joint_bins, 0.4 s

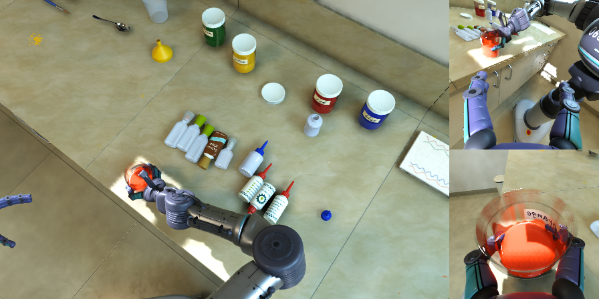R joints 85 63 73 120 -155 -19 148, 388 -116 41, 65 60 -47, 68 -73 0, 49, tips 0 -29 95, 8 30 96, -8 33 97. L joints 133 39 16 103 29 -64 -28, 302 106 123, -20 -92 -33, -97 14 20, 83, tips 0 50 96, 8 -49 97, -8 -49 97. Torso joints 270. Camera 66 -311 840, 41 -2 -91, -13 -99 -4

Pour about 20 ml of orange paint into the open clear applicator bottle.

161 139 119 137 184 124 91 104 128 128 128 128 128 128 128 128 128 128 128 128 128 128 128 128 255 128 128 128 128 128 128 128 128 128 128
